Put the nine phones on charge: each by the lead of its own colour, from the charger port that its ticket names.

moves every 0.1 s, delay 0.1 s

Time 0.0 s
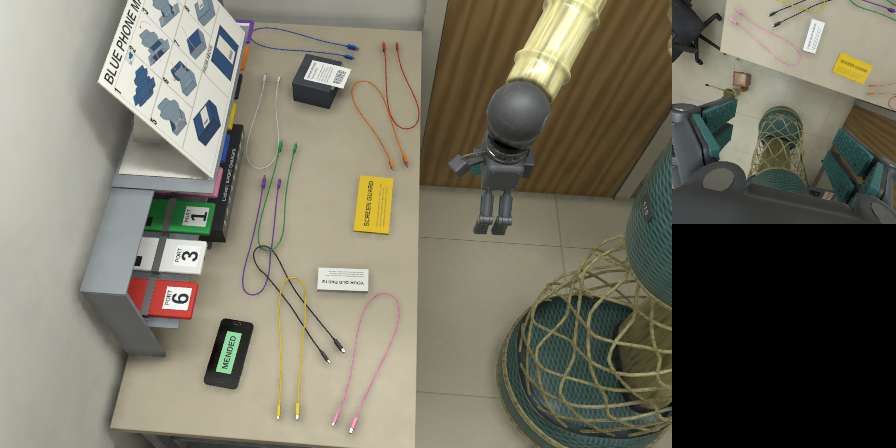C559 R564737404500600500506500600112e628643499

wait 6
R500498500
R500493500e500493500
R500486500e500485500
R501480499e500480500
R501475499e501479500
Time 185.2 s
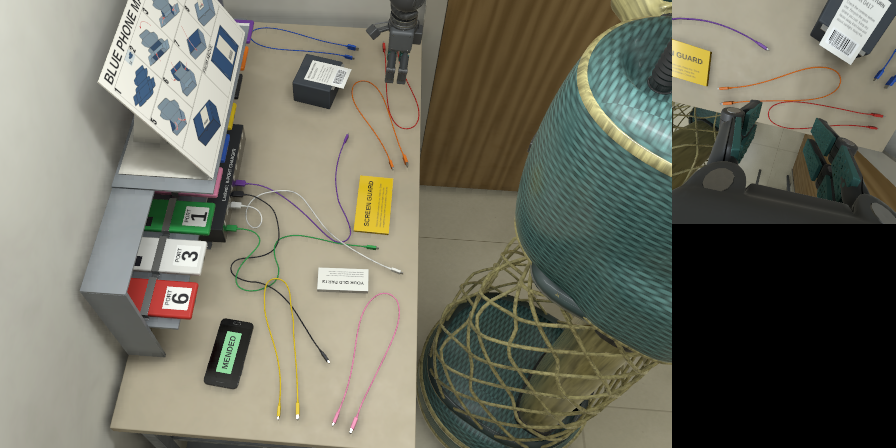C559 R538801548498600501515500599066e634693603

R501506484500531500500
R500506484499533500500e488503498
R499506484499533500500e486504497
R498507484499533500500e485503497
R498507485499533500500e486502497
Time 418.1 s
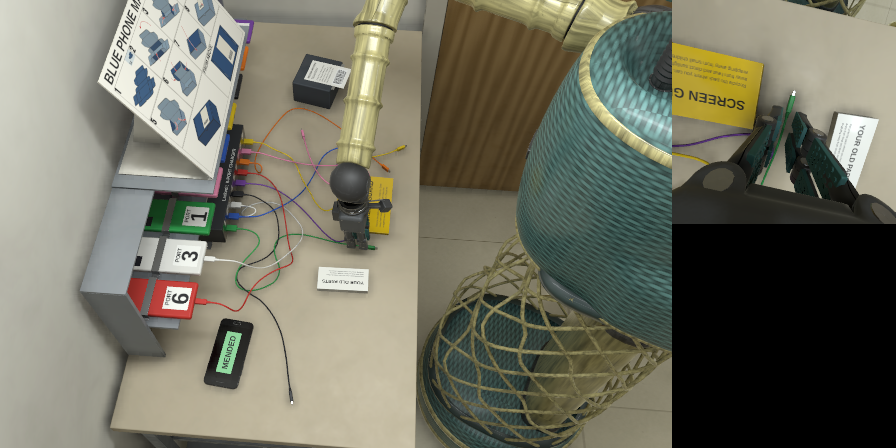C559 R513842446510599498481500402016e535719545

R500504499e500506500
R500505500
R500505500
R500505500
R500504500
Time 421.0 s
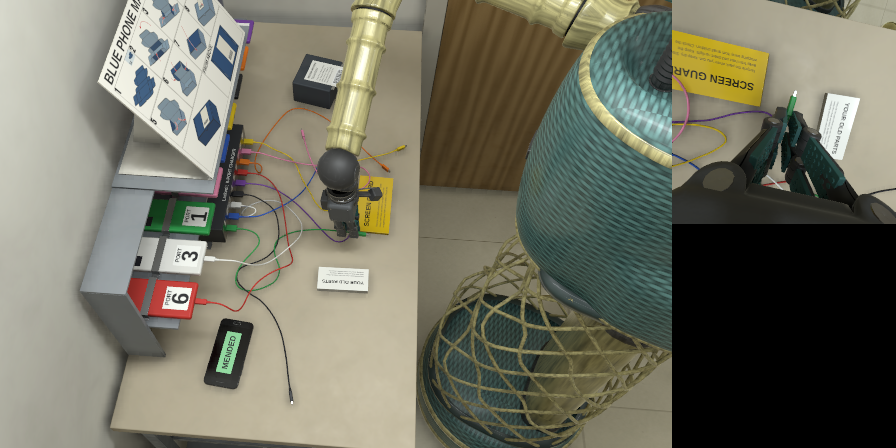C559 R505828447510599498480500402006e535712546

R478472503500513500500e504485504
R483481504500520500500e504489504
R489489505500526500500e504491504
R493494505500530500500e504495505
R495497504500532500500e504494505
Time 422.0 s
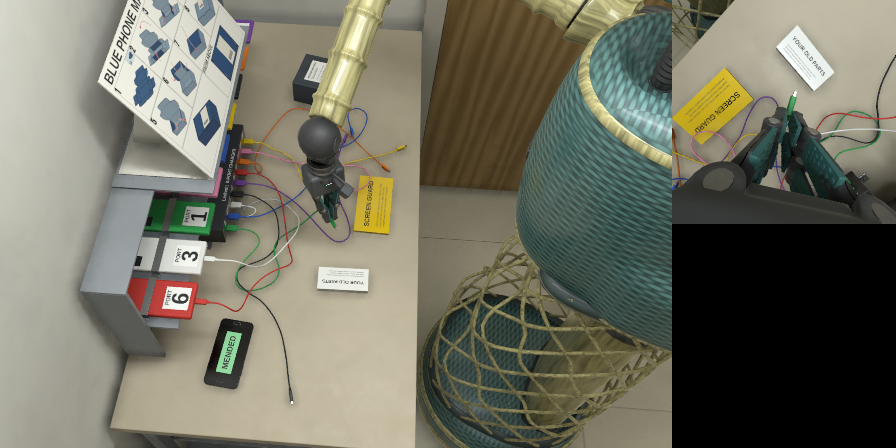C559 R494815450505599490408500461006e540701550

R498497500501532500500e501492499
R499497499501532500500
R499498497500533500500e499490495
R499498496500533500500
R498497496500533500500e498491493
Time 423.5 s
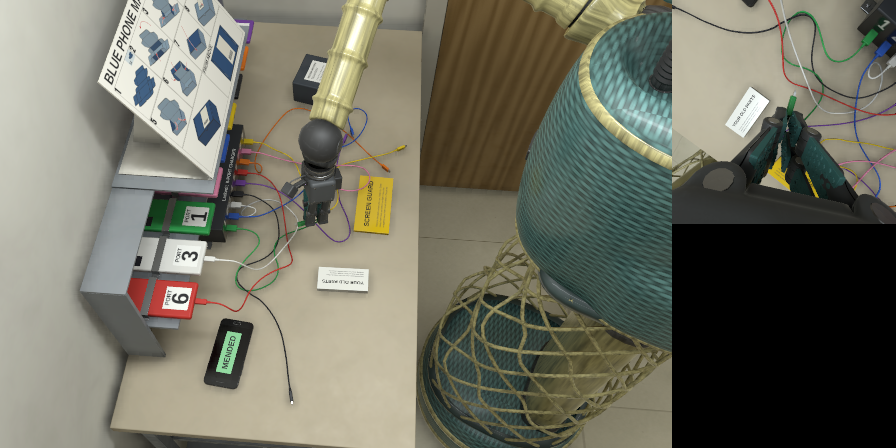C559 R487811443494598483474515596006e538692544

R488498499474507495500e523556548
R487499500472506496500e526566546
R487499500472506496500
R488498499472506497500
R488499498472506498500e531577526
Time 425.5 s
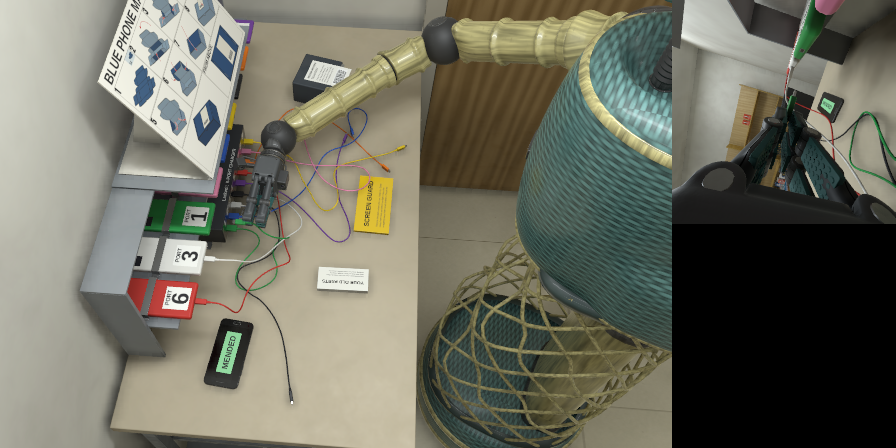C559 R454811442482500402500600500006e566788558

hold
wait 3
R497499500
R493498500
R487497500
R483497500
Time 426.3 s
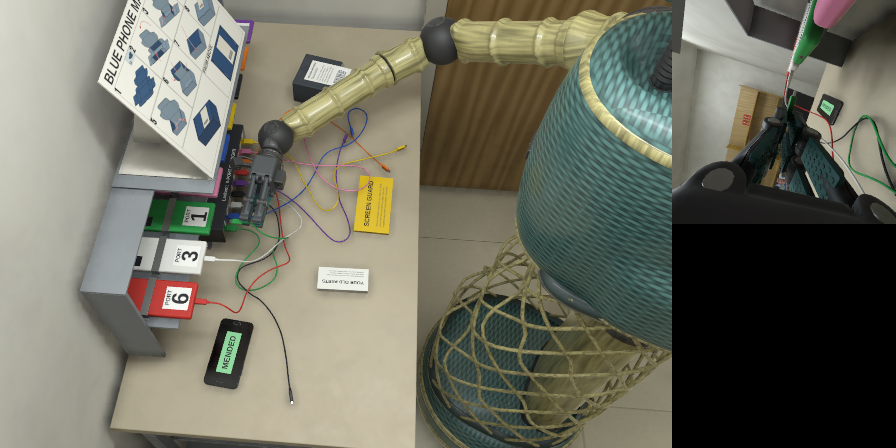C559 R451811442482500402500600500006e565787557

R483497501
R486497501
R491498500
R494500500
hold
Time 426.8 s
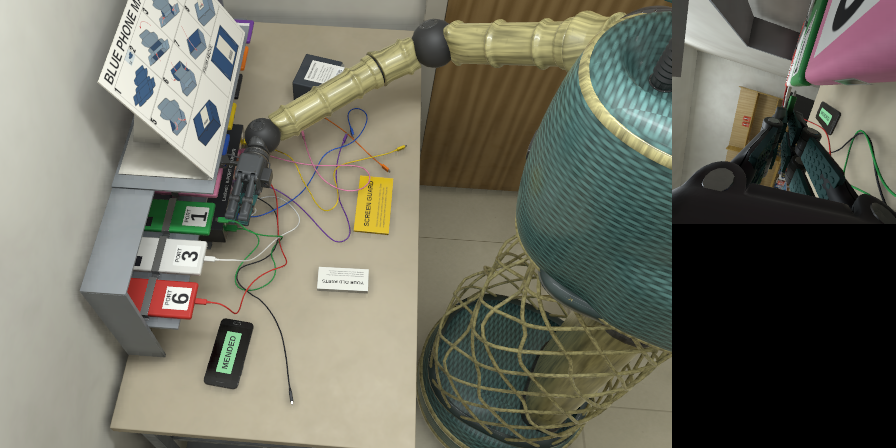C559 R444809442482500402500600500006e560785553

hold
hold
hold
R499500500
R496500500
R494499500
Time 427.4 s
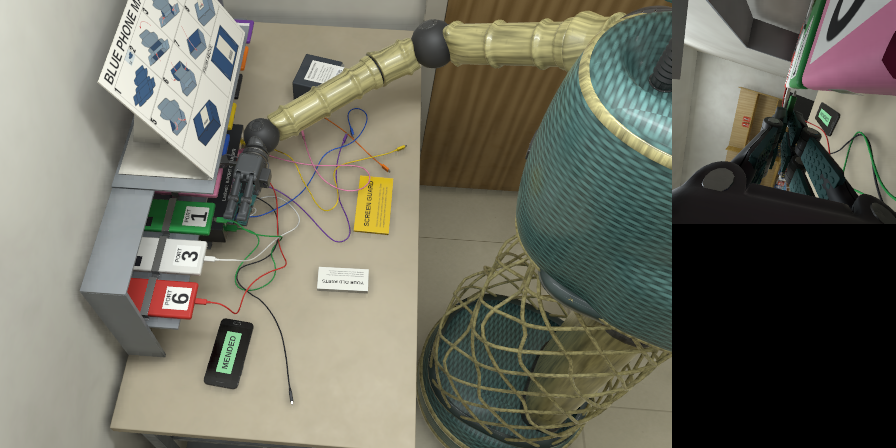C559 R443810442482500402500600500006e559785552

R494499500
R493499500
hold
hold
R493500500
hold
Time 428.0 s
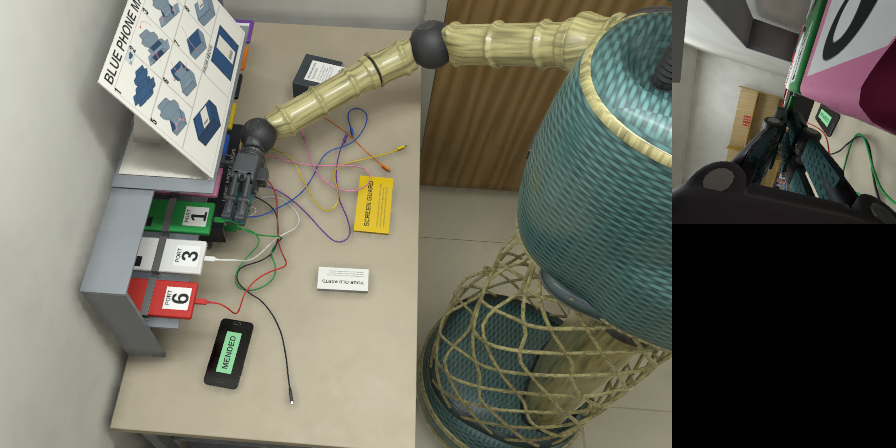C559 R442809442483500402500600500006e558785551

R493500500
hold
hold
R492500500
hold
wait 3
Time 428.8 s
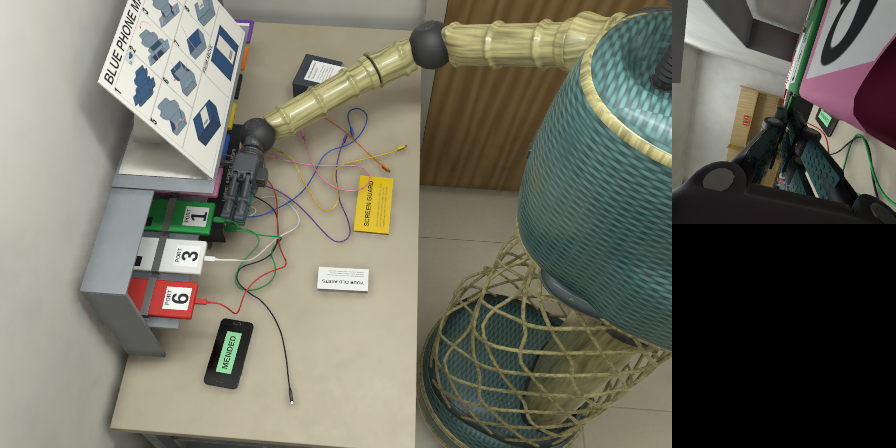C559 R442809442483500401500600500006e557785550

hold
hold
R494500500
hold
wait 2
R494500500
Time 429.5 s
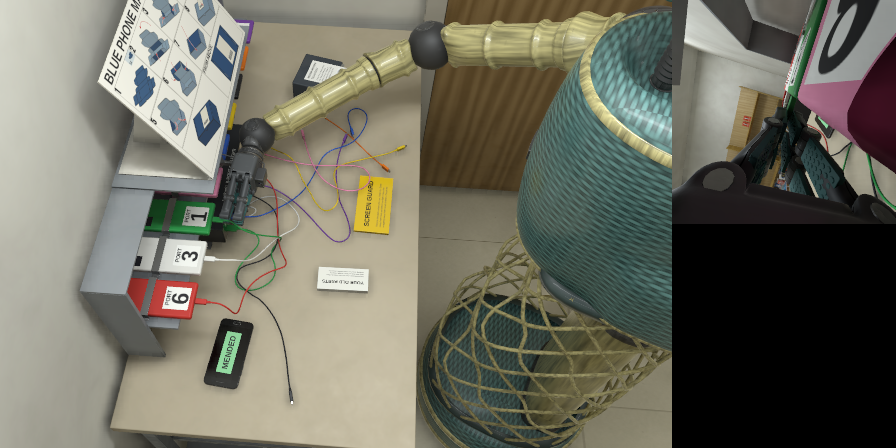C559 R441809442483500402500600500006e557785550

hold
R493500500
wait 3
R492500500
hold
hold
R500501500500501500500
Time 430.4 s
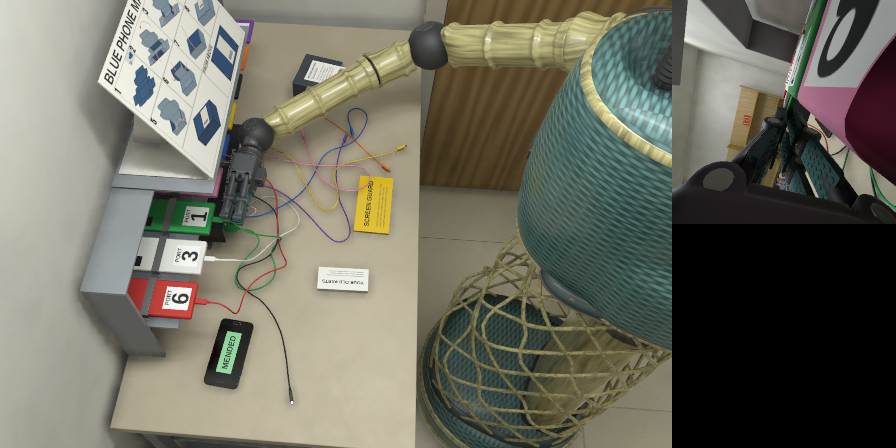C559 R441809442483500401500600500006e557784550

R502500501500502501500
hold
R502500501
hold
hold
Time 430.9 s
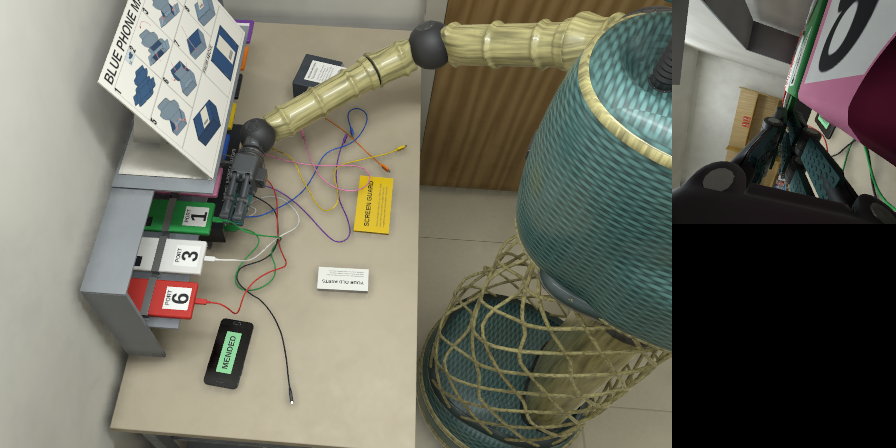C559 R441809442482500402499600500006e558785551

hold
hold
hold
R501499500
hold
hold
hold
R500500500
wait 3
R500499500500500500518
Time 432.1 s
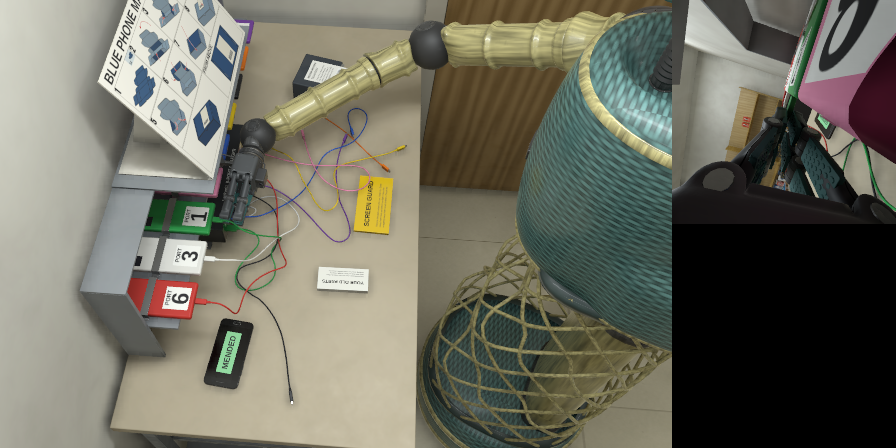C559 R441809442482500402499600500006e558785551

hold
R500500499
hold
R501500500
R502500502
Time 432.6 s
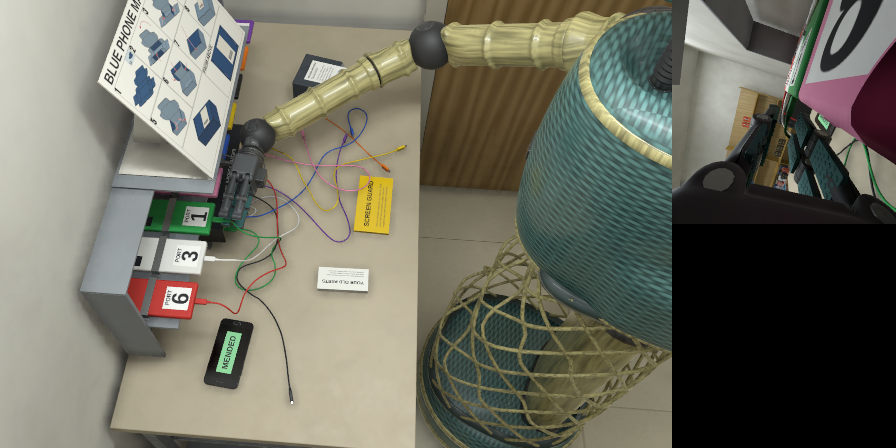C559 R441809442482500402499600500024e558785550

R503500504
R504500507
R506499510
R511499514
R519498516
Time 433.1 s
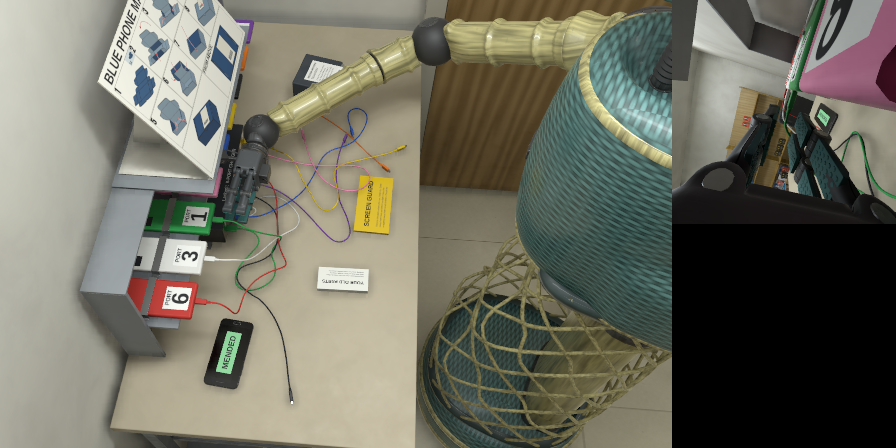C559 R444809446482500402499600500024e560784553

R530498514
R538498510e530502528
R542499507502500499500e531500529
R542500506506501499540
R534501508511502499540
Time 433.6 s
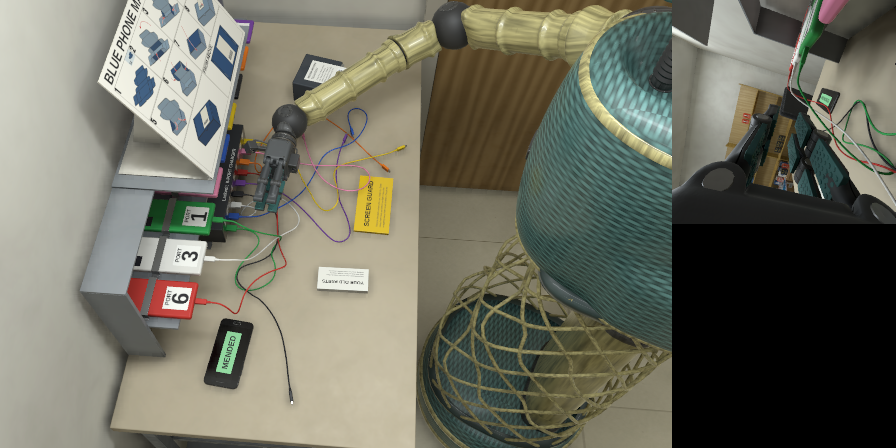C559 R462809452481503402500600503024e573784567

R525502512516503498540e511459532
R515503516521504497526e503448529
R508504519524504496500e497441524
R504503518522504496500e491441516
R503503516520504496500e488442510
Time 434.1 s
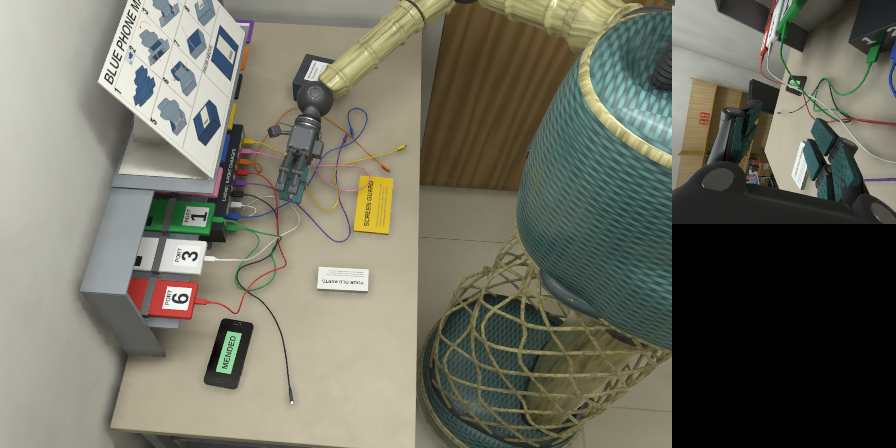C559 R473810460474537411506593536066e579762584

R502503514519504496500e484437505
R502502513518504496500e480431499
R502502513517503495500e477427492
R502503513517503495500e475424484
R502503513518504495500e473423476
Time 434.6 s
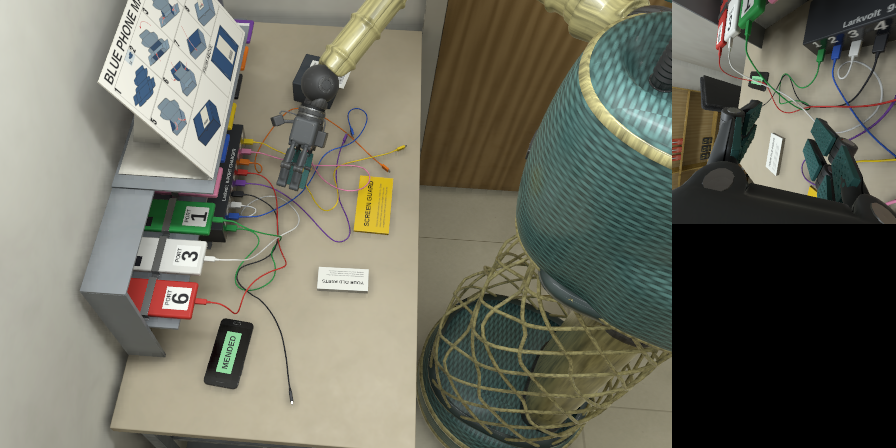C559 R474812468472565430517576563066e571728585

R502503514518504494500e472421467
R504505514519504493500e471423457
R502503516522505493500e468420444
R503506517524505491500e466425431
R503506518525506490500e468436424
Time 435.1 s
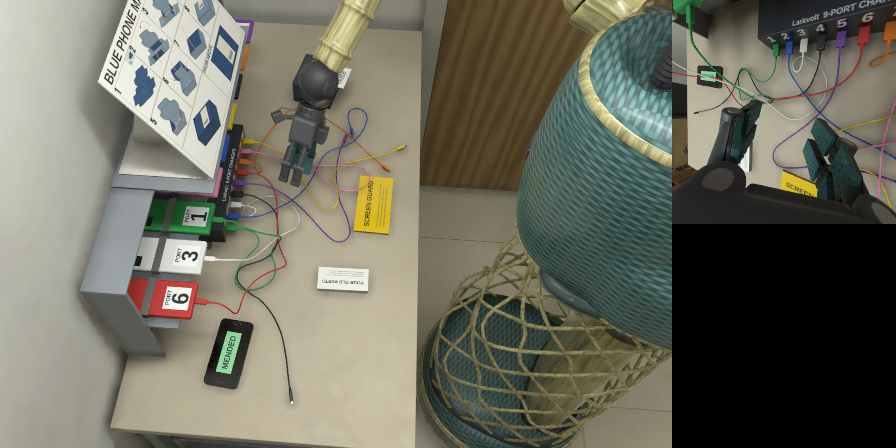C559 R475815477476588460530546583066e556687566

R502506520525507490500e472452425
R503508523522510490500e477467435
R504510526518514491500e481482448
R504513532513519493500
R504515537508524495500
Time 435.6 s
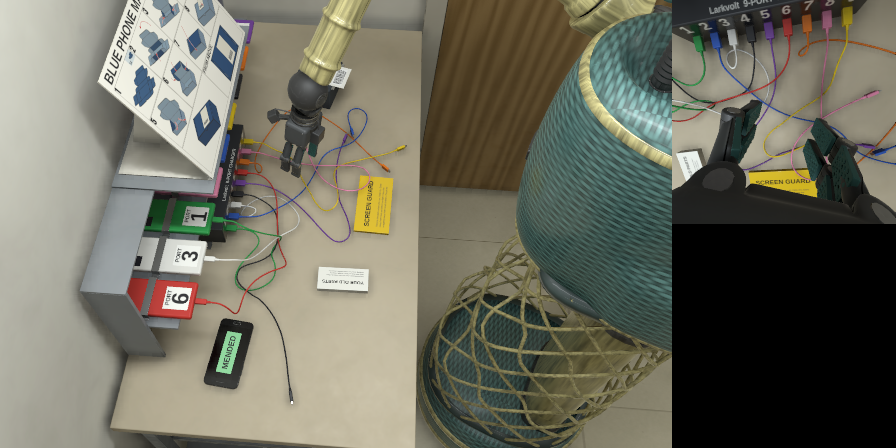C559 R477819491489599500552506585066e543664532

R504516541503529497500
R504517545501531499500e498507504
R504518546501531500500e498510508
R503518544501529500500
R502519536500524500500
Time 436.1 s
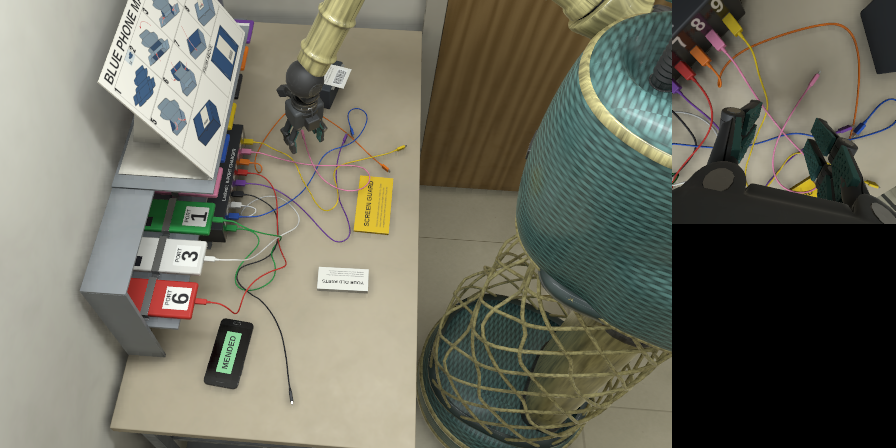C559 R479828515495600509589500545066e541667530

R501520527500519500500
R501518516501512500500
R501514508501505500500
R500507502
R500503500
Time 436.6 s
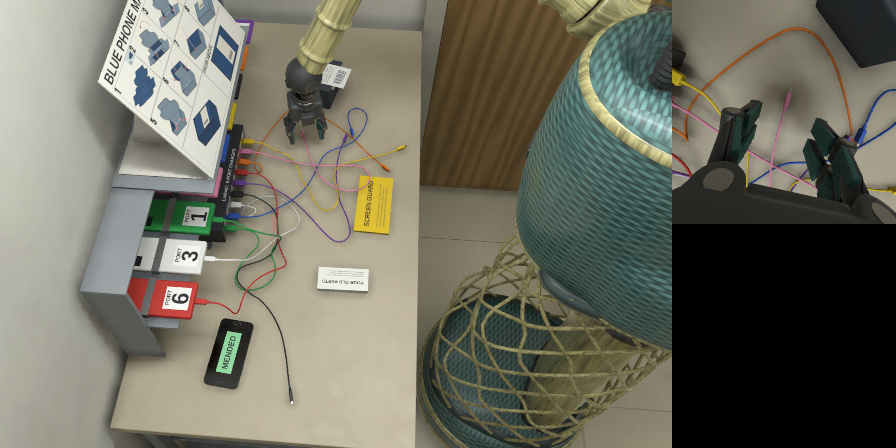C559 R479837526498599510598500521066e538674532

R500501500
hold
hold
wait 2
R500501500500500500460
R500504500500500500460
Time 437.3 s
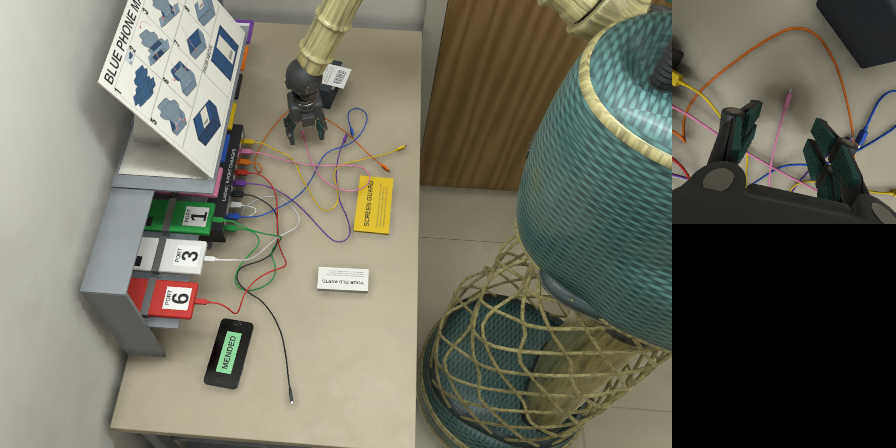C559 R479838526498599510598500522066e538675532

R500505500500500500460
R499505500500500500469
R498505500
R499505500
R499505500e498505500
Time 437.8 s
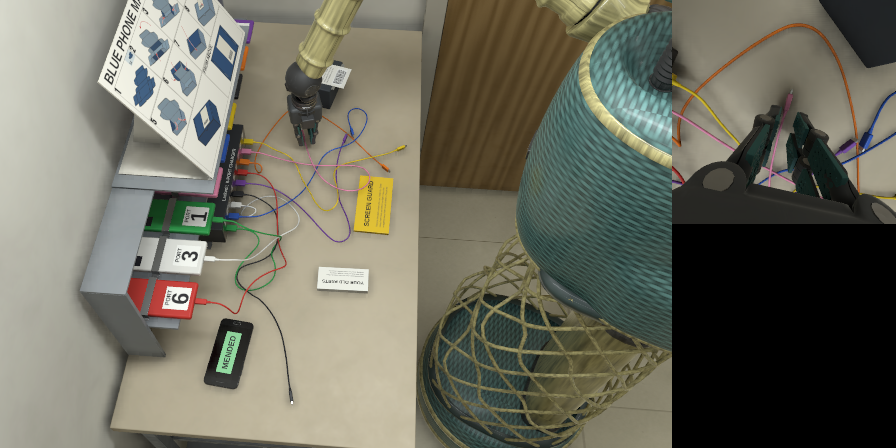C559 R479840526498599510598500522019e537677531

R499506500e498505500
R500506500e498505500
R500506499e498505500
R500505499e498504499
R500505500e498504499
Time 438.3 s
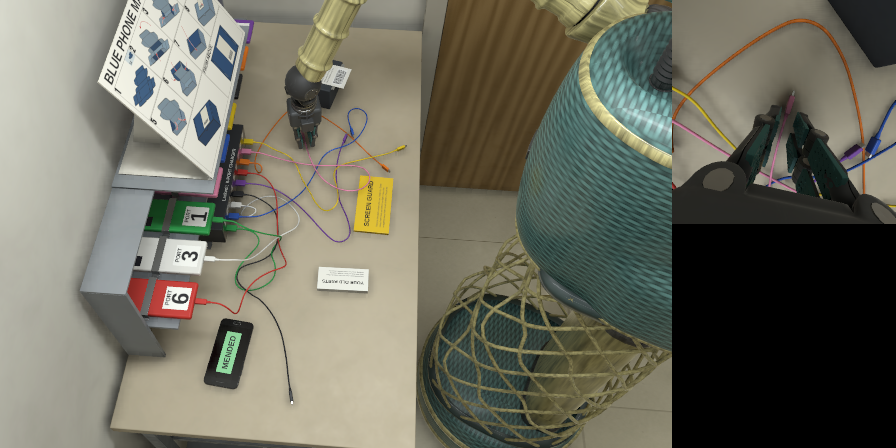C559 R479844526498599510598500522019e536680532

R500504500e499503499
R500503499e499503499
R500502500e499502499
R500502500e499502500
R500502499e499502500
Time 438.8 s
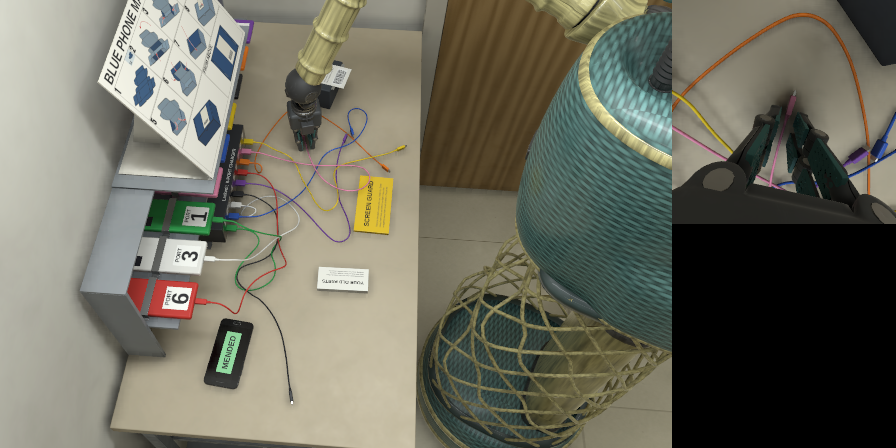C559 R479846526498599510598500522019e535681531

R500502499e499502500
R500500500e500499499
Re500499498
hold
hold
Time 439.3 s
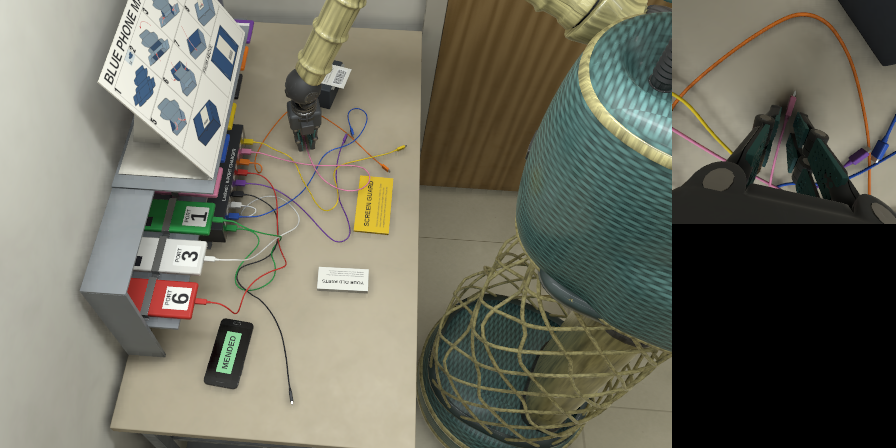C559 R479846526498599510598500522019e535682531

hold
hold
R500500500501500500481
hold
R500500499
hold
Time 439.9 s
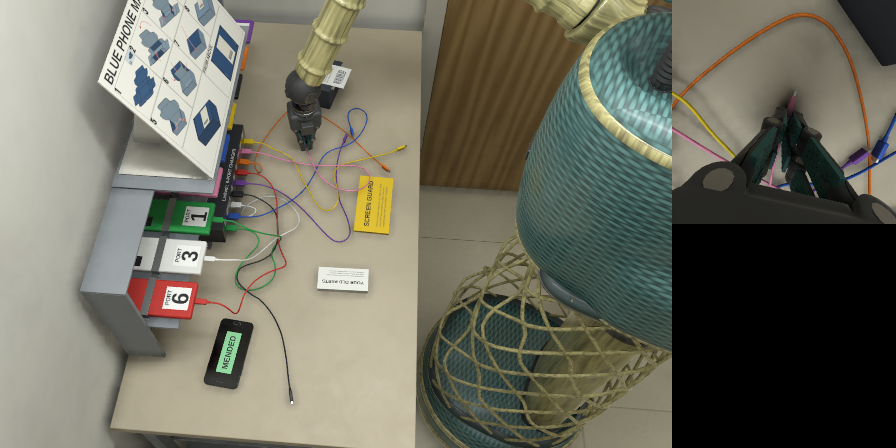C559 R479846526498599511598500522006e534681530

hold
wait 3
R500496500
R500491499500499500500
R500484496500496500500
R501479491500492500500
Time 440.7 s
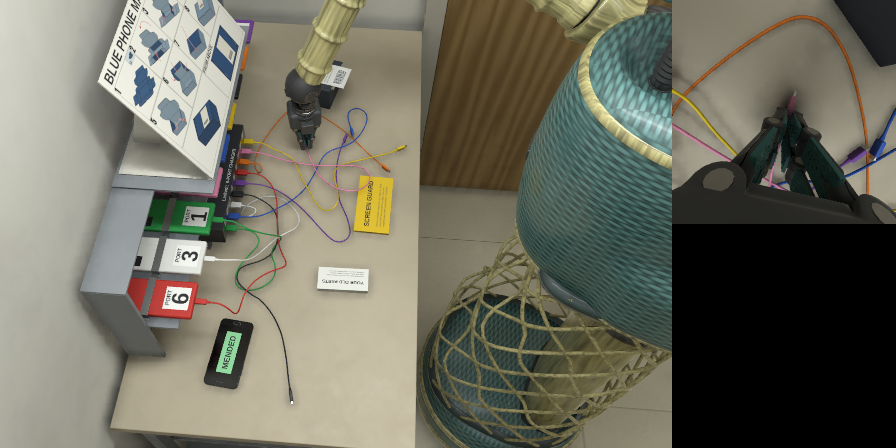C559 R479844526498599511597500522006e535680530

R500475482500486500500e508480500
R499474474500480500500e508480499
R499477467500474500500e506483497
R499480463500470500500e505487497
R498482461500469500500
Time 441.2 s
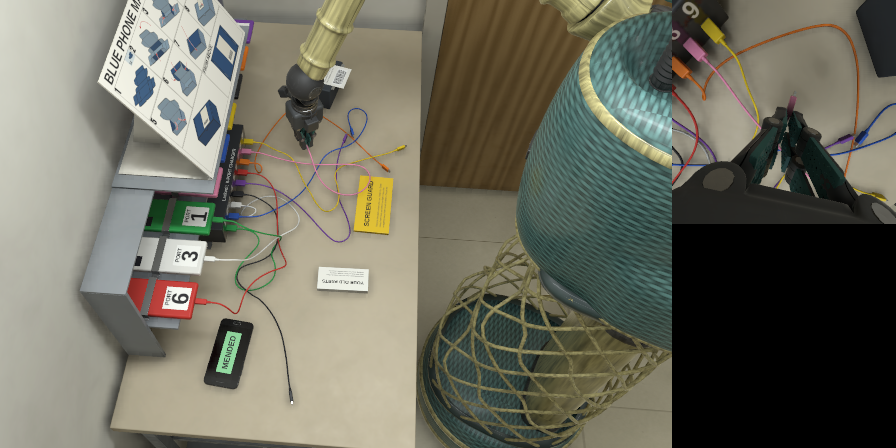C559 R478832515494599510586500551006e538670528

R497483462499469500500
R496484466496472502500
R497486470492477504500e512502528
R497488475486483507500e518511546
R498490479481487508500
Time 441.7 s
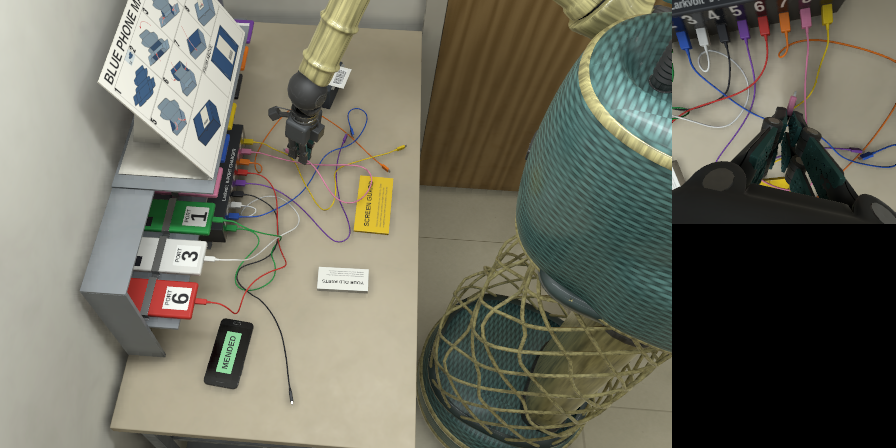C559 R477823495488599500547506588006e542666532

R498491483477491509500e529532569
R497492484475494510500e532543571
R497492484474495509500e536560574
R497493485474495508500e540575572
R497494488475495507500e539583561
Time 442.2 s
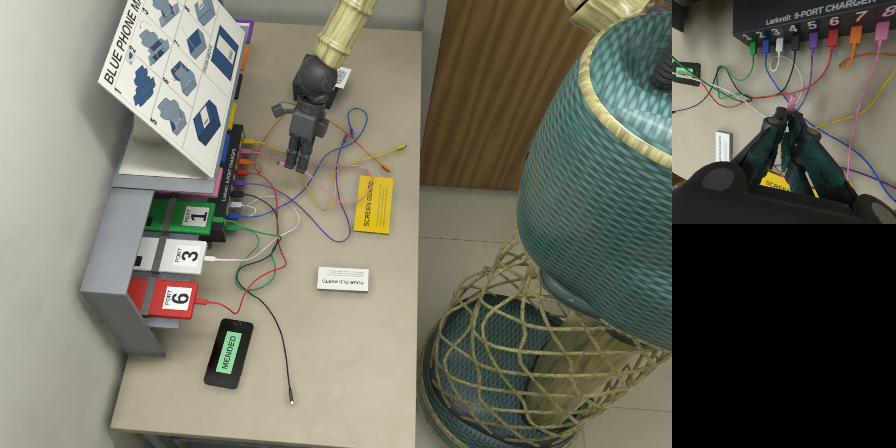C559 R475817484476588459527547584006e556684565

R498495489477496506500e536583547
R497495488478496506500e533582535
R497496487478496506500e531580525
R497496487477496505500e526576515
R498496487476496504500e521573506
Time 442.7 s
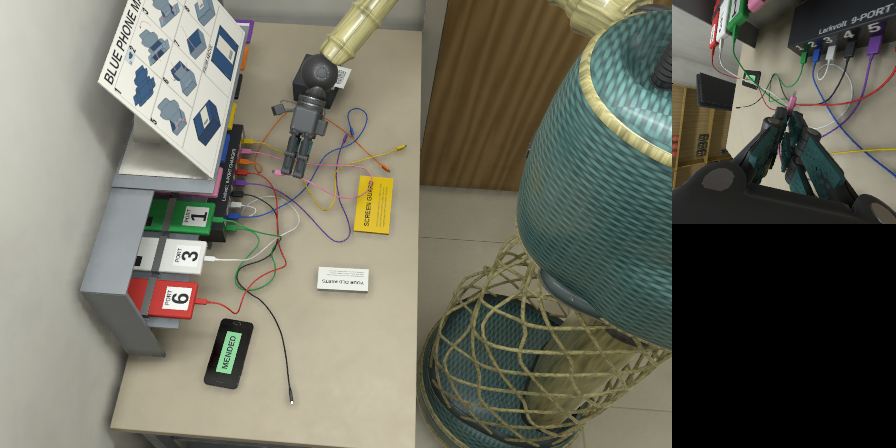C559 R474814477473561425512579560006e573725587

R497496486475495504500e517569499
R495496484475495504500e510566491
R494496482474495503500e506566484
R489496486477496502500
R483498490481497502500
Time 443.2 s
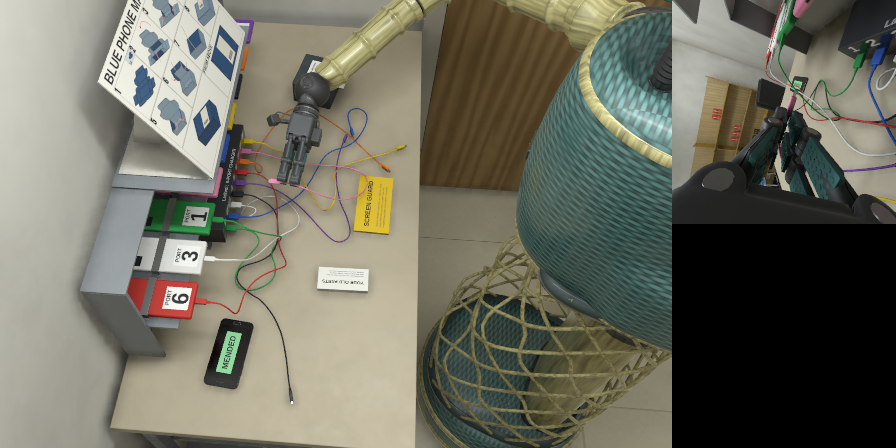C559 R472811469479521404502598521006e580759585

R478501494488498501500
R474503497493500500500
R475502500
R480502500
R487501500
